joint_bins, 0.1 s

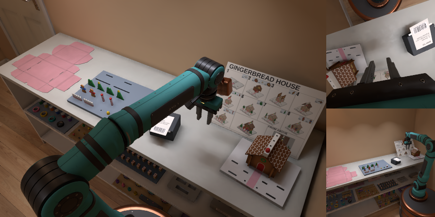R joints 31 -15 108 -1 87 -9, 440 -232 216, -1 -1 -100, 38 93 -1, 33. Camera -227 -277 959, 66 21 -72, 25 -97 -5

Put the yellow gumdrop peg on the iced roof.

115 126 129 128 128 141 77
